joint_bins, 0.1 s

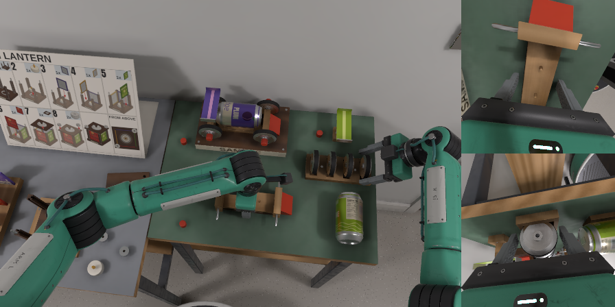R joints 13 48 1 69 -93 93 86, 533 -538 37, 14 64 -76, -98 21 0, 78. L joints 56 -12 -85 70 55 -89 158, 475 -216 23, 0 0 -100, -98 22 0, 72. Torso joints 746. Camera 142 -183 1046, 42 0 -91, -9 -100 -4

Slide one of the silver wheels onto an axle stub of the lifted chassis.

128 128 128 128 127 128 128 181 128 128 128 128 128 128 129 167 128
